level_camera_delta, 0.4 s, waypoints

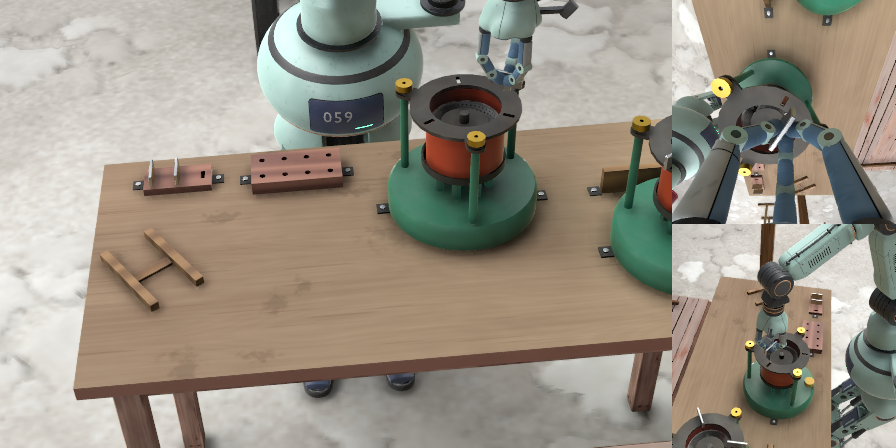R 222 999 1489, -1 100 0, -46 0 -89, 1, tips 0 -11 147, 5 6 145, -5 6 145. Base. Camera 1289, -3 66 75, 100 5 0

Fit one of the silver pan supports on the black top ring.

R507523499500497500515t500522486i478485482m522484482 B500500500
